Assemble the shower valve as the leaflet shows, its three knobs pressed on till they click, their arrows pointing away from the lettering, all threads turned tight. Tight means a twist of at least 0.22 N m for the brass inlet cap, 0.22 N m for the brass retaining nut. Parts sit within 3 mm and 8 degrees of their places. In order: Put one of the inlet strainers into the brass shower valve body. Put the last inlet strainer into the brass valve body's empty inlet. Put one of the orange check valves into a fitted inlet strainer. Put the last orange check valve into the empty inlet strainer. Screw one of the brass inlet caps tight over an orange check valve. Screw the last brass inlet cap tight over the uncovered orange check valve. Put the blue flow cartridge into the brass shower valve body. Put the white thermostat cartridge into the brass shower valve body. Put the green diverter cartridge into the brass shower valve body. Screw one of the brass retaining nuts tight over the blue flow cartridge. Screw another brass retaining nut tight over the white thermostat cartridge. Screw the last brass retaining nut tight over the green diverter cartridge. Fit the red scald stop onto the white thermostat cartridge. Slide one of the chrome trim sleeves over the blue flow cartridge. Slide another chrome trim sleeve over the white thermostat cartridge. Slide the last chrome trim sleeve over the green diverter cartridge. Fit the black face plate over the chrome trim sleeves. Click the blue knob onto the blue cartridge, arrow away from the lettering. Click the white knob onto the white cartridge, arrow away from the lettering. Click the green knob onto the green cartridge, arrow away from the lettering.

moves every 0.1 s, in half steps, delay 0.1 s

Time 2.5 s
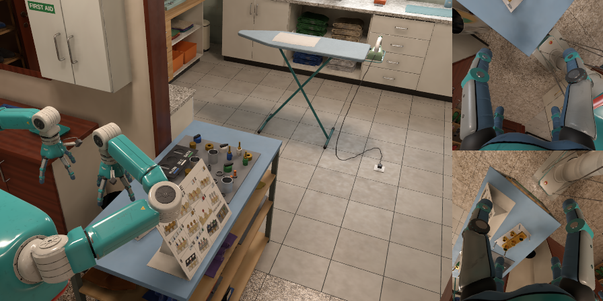C533 R415729537500600499413500549126t500427623i572500623m500572623r428500623e464699490 L355736573500600500588500452126t500573623i573500623m500427623r427500623e286697590

hold
E492501
E470504
E437508
E404513
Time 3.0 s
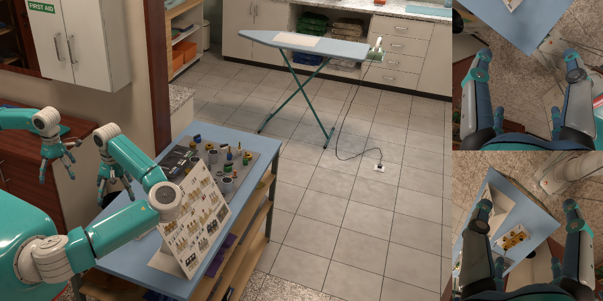C533 R415729537500600499413500549126t500427623i572500623m500572623r428500623e464699490 L355736573500600500588500452126t500573623i573500623m500427623r427500623e286697590

E380516
E370517
E375516
E396514
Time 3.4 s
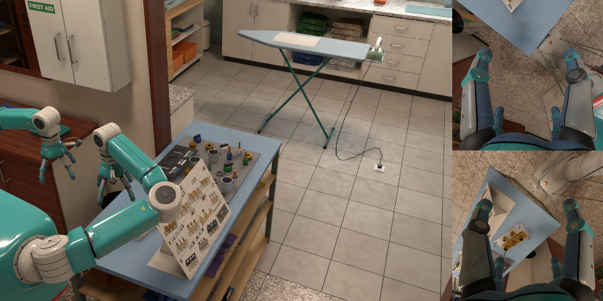C533 R415729537500600499413500549126t500427623i572500623m500572623r428500623e464699490 L355736573500600500588500452126t500573623i573500623m500427623r427500623e286697590

E430509
hold
hold
hold
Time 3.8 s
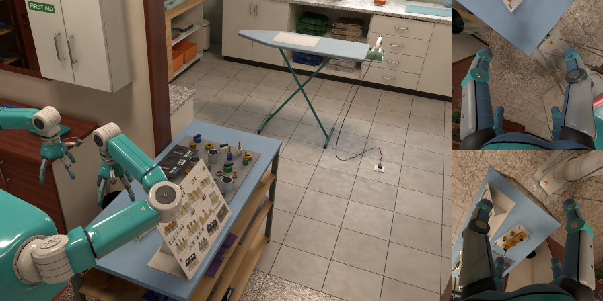C533 R415729537500600499413500549126t500427623i572500623m500572623r428500623e464699490 L355736573500600500588500452126t500573623i573500623m500427623r427500623e286697590

hold
hold
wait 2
E508500
E529500
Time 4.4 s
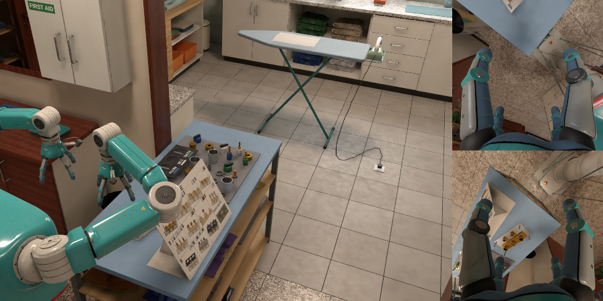C533 R415729537500600499413500549126t500427623i572500623m500572623r428500623e464699490 L355736573500600500588500452126t500573623i573500623m500427623r427500623e286697590

E559500
E592500
E621500
E641500
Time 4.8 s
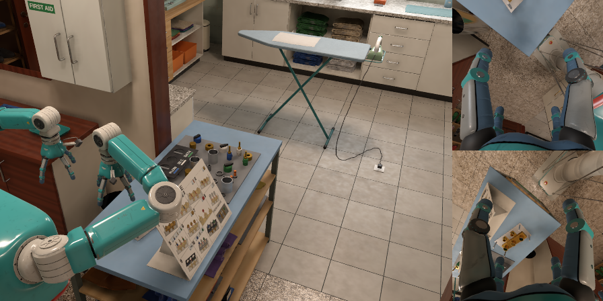C533 R415729537500600499413500549126t500427623i572500623m500572623r428500623e464699490 L355736573500600500588500452126t500573623i573500623m500427623r427500623e286697590

E652500
E651500
E640500
E619500
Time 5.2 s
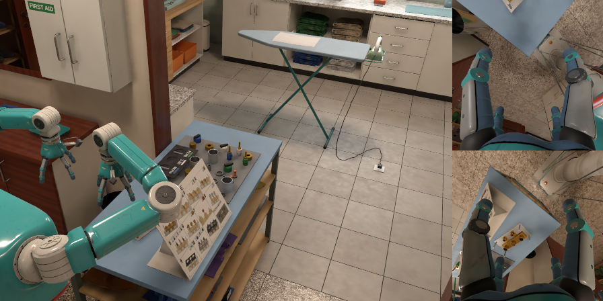C533 R415729537500600499413500549126t500427623i572500623m500572623r428500623e464699490 L355736573500600500588500452126t500573623i573500623m500427623r427500623e286697590

E589500
E555500
hold
hold
